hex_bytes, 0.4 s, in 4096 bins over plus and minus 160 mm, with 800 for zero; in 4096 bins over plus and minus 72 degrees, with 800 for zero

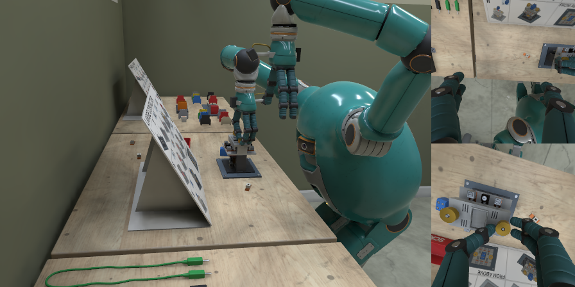R 93 322 1016, 0 100 1, 43 0 -90, 24, tips 0 -21 145, 12 20 147, -12 20 147. L 151 169 798, 0 100 0, -14 0 99, 126, tips 0 75 145, 12 -74 147, -12 -74 147. Base. Camera 443, 1 32 95, 100 -3 0

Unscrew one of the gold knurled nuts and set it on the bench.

80B7FB8008027F5D93D05800800800800800800800800800800800800800800800000800800800800800800800800800800800800
